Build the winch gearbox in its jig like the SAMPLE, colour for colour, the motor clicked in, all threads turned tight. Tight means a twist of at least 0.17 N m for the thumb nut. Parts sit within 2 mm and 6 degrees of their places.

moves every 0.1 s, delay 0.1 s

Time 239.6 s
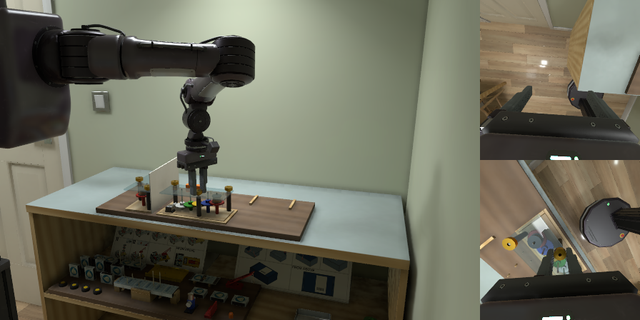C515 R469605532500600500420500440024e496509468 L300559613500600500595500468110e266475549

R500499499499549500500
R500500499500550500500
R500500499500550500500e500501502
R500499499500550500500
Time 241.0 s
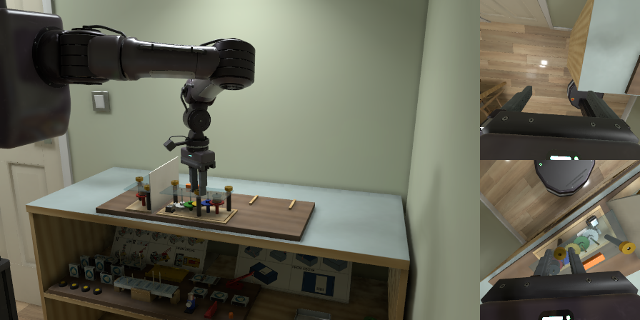C515 R469604532500600499436501576032e496511468 L300559613500600500595500468110e266475549

R499500499501454500500
R500499499501447500500
R500499498500447500500
R500500498500446500500e500497504
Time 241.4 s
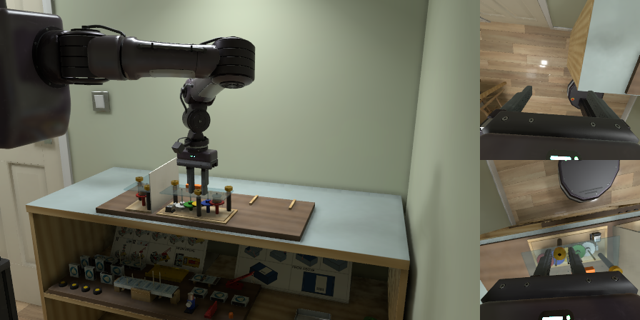C515 R469604532500600500405500532032e496510468 L300559613500600500595500468110e266475549

R500500499500446500500
R500499500501447500500
R499500499500447500500
R499500499500446499500
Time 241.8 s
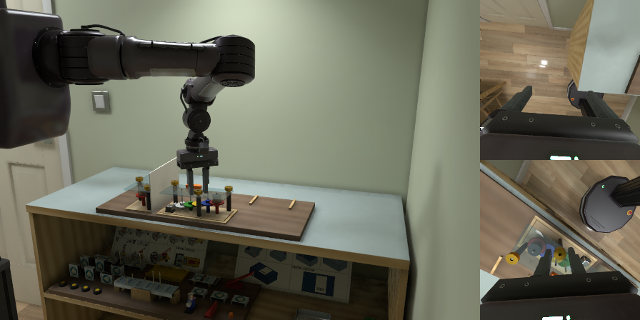C515 R469604532500600500412500452032e496509468 L300559613500600500595500468110e266475549

R500499499500446499500e501495504
R500499499500446500500
R500499499500447500500
R500500499500447500500
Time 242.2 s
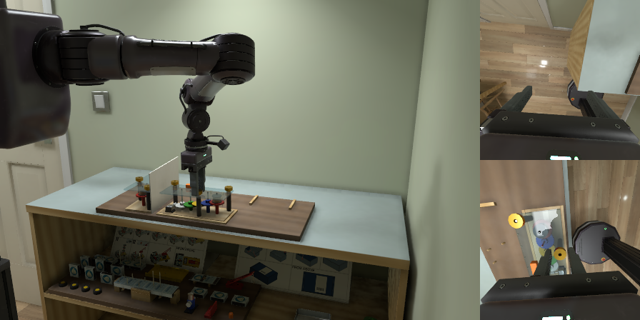C515 R469604532500600500486500401032e496508469 L300559613500600500595500468110e266475549

R500499499500446500500
R499499499501446500500e500497504
R499499499501447500500
R500499499500447500500
